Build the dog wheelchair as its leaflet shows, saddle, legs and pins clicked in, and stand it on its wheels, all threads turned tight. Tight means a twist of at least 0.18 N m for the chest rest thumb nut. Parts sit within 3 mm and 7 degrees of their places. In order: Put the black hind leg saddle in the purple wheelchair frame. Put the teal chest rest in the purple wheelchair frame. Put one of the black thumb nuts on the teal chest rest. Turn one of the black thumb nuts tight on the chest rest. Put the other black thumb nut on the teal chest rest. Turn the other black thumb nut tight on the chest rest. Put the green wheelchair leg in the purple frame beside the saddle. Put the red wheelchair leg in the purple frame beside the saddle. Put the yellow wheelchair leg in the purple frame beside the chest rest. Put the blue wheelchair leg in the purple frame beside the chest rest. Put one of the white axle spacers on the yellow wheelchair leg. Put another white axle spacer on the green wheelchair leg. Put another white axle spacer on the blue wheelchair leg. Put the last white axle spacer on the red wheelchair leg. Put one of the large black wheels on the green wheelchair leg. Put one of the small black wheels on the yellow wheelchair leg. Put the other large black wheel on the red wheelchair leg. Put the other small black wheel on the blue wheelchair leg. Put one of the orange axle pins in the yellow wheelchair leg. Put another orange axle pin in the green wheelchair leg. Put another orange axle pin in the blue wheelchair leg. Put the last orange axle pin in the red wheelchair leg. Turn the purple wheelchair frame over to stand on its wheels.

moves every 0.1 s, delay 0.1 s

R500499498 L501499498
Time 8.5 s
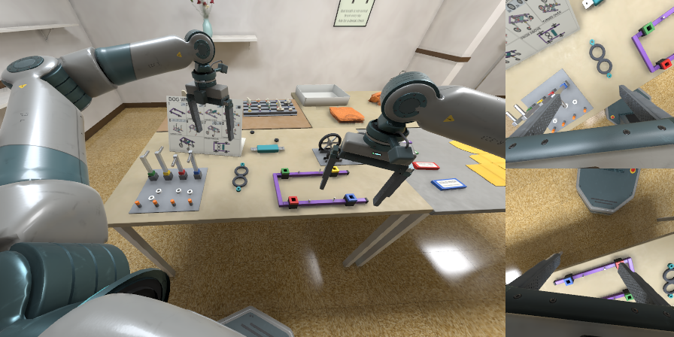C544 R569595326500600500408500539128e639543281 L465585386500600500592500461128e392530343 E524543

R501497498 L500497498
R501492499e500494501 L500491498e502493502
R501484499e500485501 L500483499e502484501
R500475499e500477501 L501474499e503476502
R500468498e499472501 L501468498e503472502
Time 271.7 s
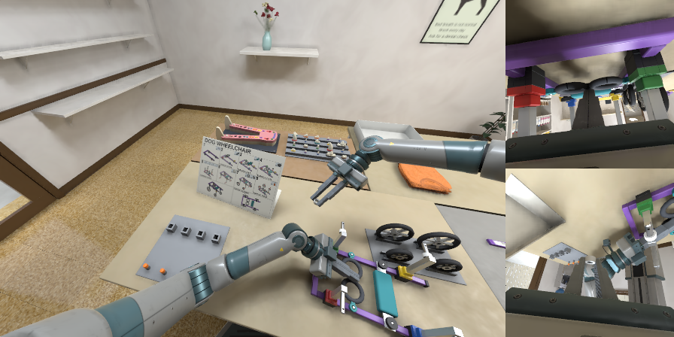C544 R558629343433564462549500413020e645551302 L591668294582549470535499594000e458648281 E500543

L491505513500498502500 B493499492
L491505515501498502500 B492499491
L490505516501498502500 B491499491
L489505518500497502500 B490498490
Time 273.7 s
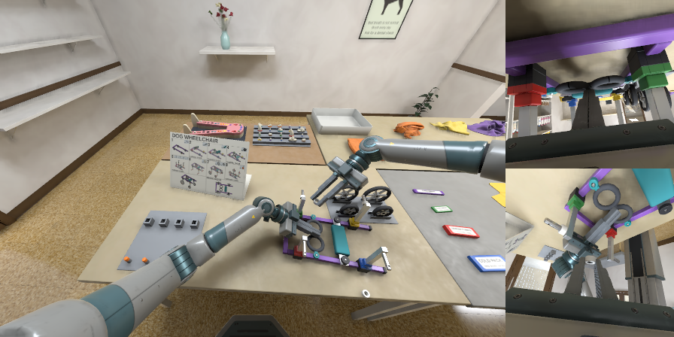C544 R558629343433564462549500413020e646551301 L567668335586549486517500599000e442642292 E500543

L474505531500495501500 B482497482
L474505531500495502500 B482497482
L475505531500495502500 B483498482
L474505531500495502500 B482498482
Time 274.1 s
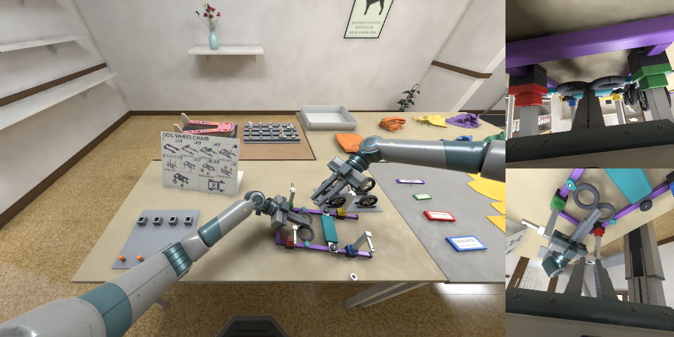C544 R558629343433564462549500413020e646551303 L560668344587548490512500599000e439642293 E500543

L473505530500495502500 B482498482
L472505529500495502500 B482497482
L472505528501496502500 B483497482
L473505528500496502500 B483497483
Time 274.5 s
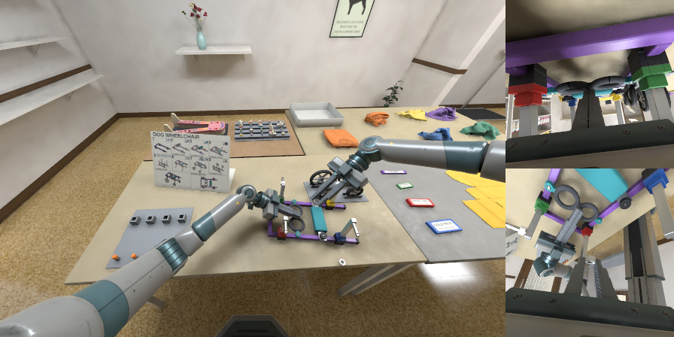C544 R559629343433564462549500413020e646551303 L552668354587549495506500600000e435640296 E500543

L473505527500496502500 B484498483
L472505526500495502500 B484498483
L472505525500495502500 B484498484
L473505524500496502500 B484498485
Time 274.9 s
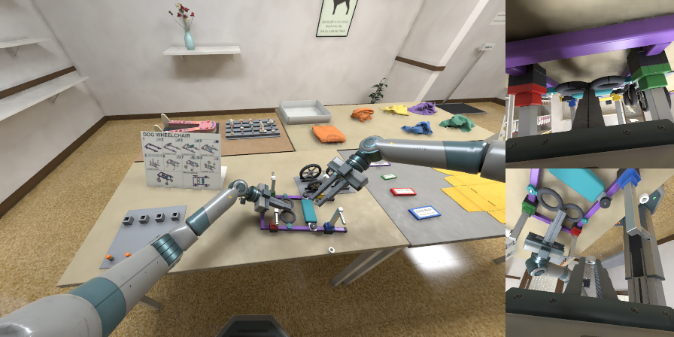C544 R558629343433564462549500413020e645551303 L543668364587549499501500600000e431637298 E500543

L475505523500496502500 B485498485
L475505522500496502500 B485498485
L475505522500496502500 B486498485
L475505520500496502500 B487498486
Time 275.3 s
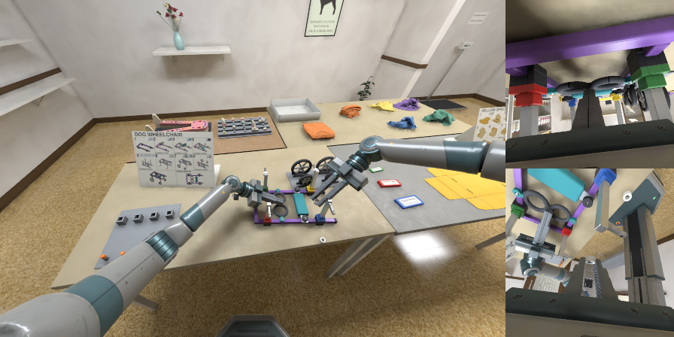C544 R559629343433564462549500413020e646551303 L535668372587549503497500600000e427635300 E500543

L476505519500497501500 B488498487
L477505517500497501500 B488498488
L478505516500497502500 B488498488
L479505514500497502500 B489498489
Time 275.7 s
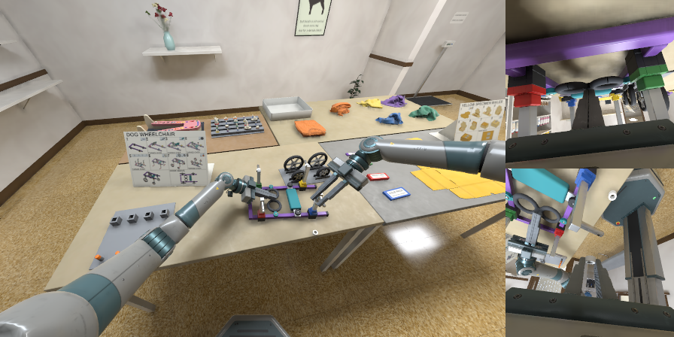C544 R559629343433564462549500413020e645551303 L527668379587548507493500600000e425634301 E500543

L481505512499497502500 B490499490
L482505511 B491499491
L483505510499498502500 B491499491
L484505509500498502500 B492499492
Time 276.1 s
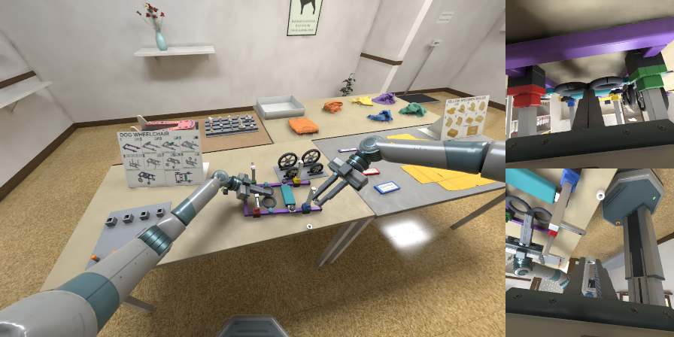C544 R558629343433564462549500413020e645551303 L521668384587548510489500599000e423632302 E500543

L485505507500498502500 B493499494
L487505506 B495499495
L488505505499499502500e502499502 B496499495
L491505504 B496499495
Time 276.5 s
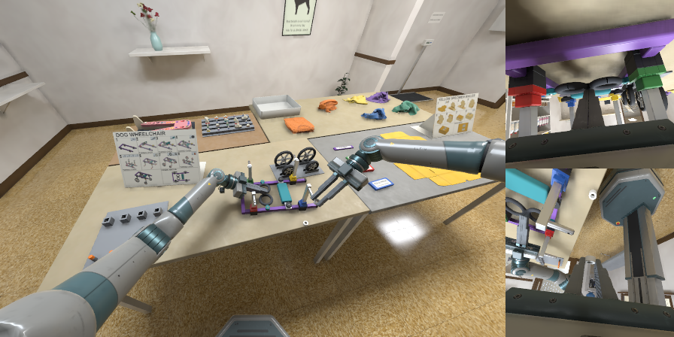C544 R559629343433564462549500413020e645551303 L517668387587549512487499599000e421631303 E500543

L493505503 B497499497
L495505502 B498500498
hold
L497505500499499501500
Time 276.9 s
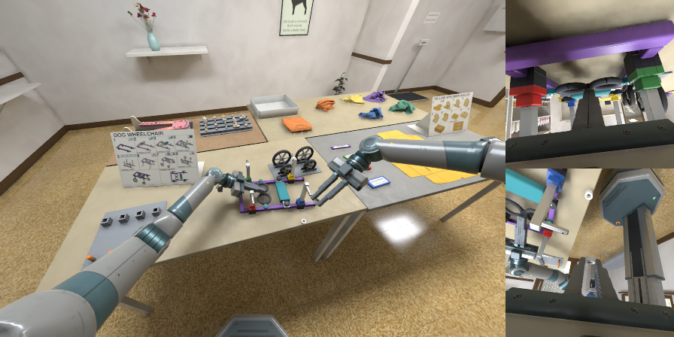C544 R559629343433564462549500413020e645551303 L515668389586549512486500599000e421631303 E500543

hold
hold
hold
R499500500507499501500 L499501499500500500500
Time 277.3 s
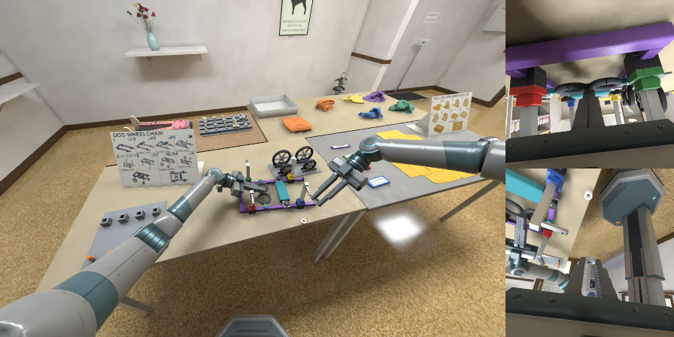C544 R559629343433564462549500413020e646551303 L514668389586549512486500599000e421631303 E500543

R499500502514498501500 L499503499
R499501504525496502500
R500500505532494501500 L500504499
R500500505538493500500
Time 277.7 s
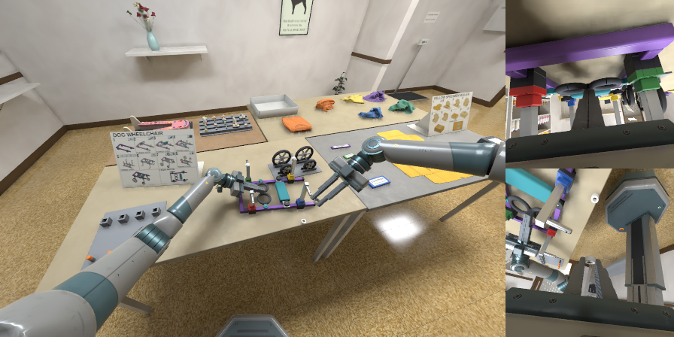C544 R559630344433567469551512415020e648551299 L514668388587548512486500599000e421631302 E500543

R500500506539492498500
R501500507539491496500
R501500507539490494500
R501500507538490492500e512494477
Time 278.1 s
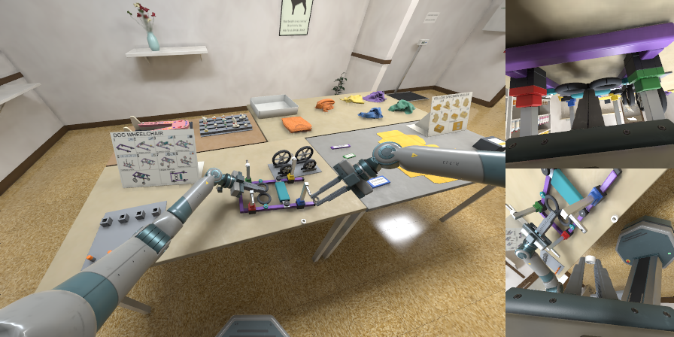C544 R559630346435576495558546433020e655550289 L514668389587548512486500599000e422631303 E500543

R501499506538490490500
R501498505535490488500
R501498505533491487500
R501498505532491485500e507513487
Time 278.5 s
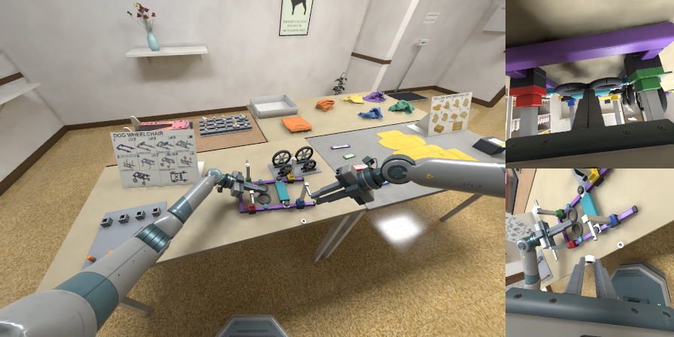C544 R560631349441578523570563466020e660549281 L515669389587548512486500599000e422632303 E500543

R502498506531491484500e506525486 Le502501501
R502499506530492483500e504531488
R503503507527493483500e503529493
R502511509522495485500e498524503
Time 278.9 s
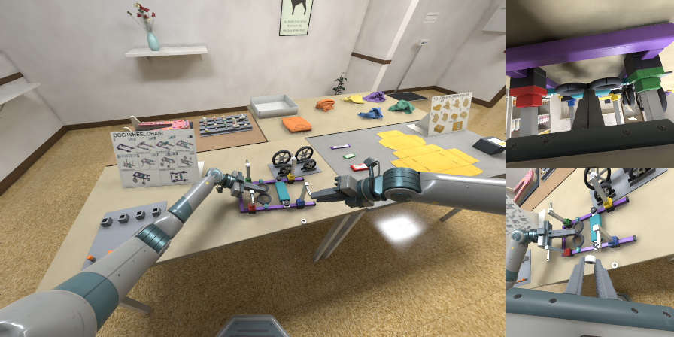C543 R561630350451575545583556496020e662555277 L515668389587548512486500599000e422631303 E500543

R501521510516497489500
R499527509510498493500
R499528507
R499521505
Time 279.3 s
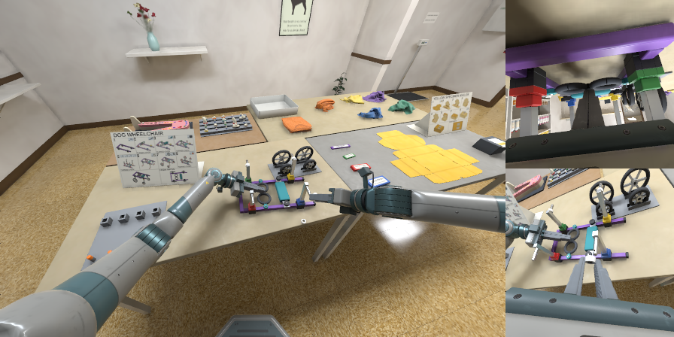C543 R561636353459570558589543511020e661563278 L515668389587548512486500599000e422631303 E500543

hold
hold
hold
hold
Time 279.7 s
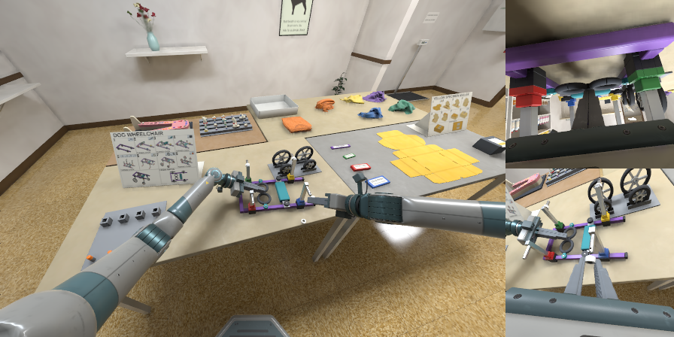C544 R561642355459570559590542512020e660566279 L515668389587548512486500599000e422631303 E500543

R499500503
R498499507499499500500
R498499510
R498499510
R499499507
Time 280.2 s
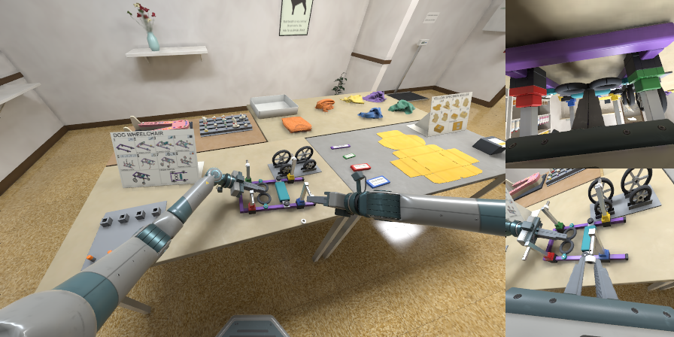C543 R561642356459570558590542513020e659566281 L515668389587548512486500599000e422631303 E500543

hold
R499498502
hold
hold
R498498508
